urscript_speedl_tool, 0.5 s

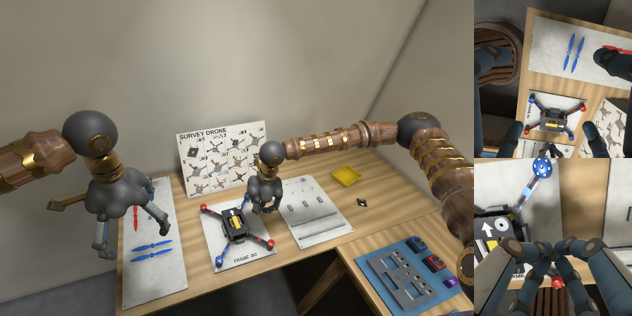R 136 742 528, 0 100 0, 86 0 -51, 14, tips 0 -16 179, 17 0 179, 0 18 179, -17 0 179. L -240 532 317, 0 100 0, -97 0 23, 150, tips 0 85 179, 85 0 179, 0 -85 179, -85 0 179. Base. Camera 852, 4 68 74, 100 -6 0

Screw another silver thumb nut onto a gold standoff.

speedl(in_tool([-0.156, -0.018, -0.025, 0.00, 0.01, -0.88]), a=5) # right
rq_move(255) # right
set_thumb([0.000, 0.000, 0.000]) # right
set_index([0.000, 0.000, 0.000]) # right
set_middle([0.000, 0.000, 0.000]) # right
set_ring([0.000, 0.000, 0.000]) # right
speedl(in_tool([0.001, 0.002, 0.001, 0.00, 0.00, 0.00]), a=5) # left
rq_move(59) # left
set_thumb([0.000, 0.000, 0.000]) # left
set_index([0.000, 0.000, 0.000]) # left
set_middle([0.000, 0.000, 0.000]) # left
set_ring([0.000, 0.000, 0.000]) # left
set_base([0.000, 0.000, 0.000])
